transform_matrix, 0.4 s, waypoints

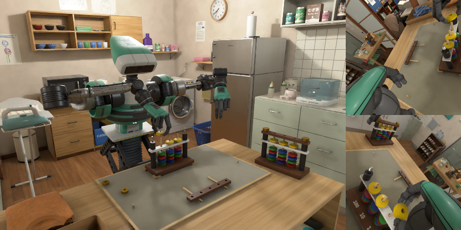R 437 -59 195, 0 0 -100, 90 43 0, 31, tips 15 22 124, 24 68 126, 6 69 125, -10 43 56, -22 41 51. L 476 255 229, 0 0 -100, -76 64 0, 54, tips 15 -12 125, 23 -81 126, 6 -81 126, -10 -40 66, -21 -39 59. Base. Camera 1298 -607 557, -78 56 -27, 58 81 -2
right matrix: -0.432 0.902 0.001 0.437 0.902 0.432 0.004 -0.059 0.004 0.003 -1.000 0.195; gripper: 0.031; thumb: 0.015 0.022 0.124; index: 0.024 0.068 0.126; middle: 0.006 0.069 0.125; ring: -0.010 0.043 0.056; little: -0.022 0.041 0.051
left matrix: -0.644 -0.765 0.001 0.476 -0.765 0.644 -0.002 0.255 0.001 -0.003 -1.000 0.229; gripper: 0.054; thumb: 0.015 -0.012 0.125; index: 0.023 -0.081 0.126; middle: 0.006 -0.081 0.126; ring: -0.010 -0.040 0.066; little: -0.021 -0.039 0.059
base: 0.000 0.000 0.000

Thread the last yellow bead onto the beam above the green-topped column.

right matrix: -0.433 0.902 0.000 0.437 0.902 0.433 0.006 -0.059 0.006 0.002 -1.000 0.188; gripper: 0.016; thumb: 0.015 0.036 0.121; index: 0.023 0.062 0.124; middle: 0.006 0.061 0.123; ring: -0.010 0.044 0.055; little: -0.021 0.041 0.051
left matrix: -0.644 -0.765 0.001 0.476 -0.765 0.644 -0.003 0.255 0.001 -0.002 -1.000 0.229; middle: 0.006 -0.082 0.126
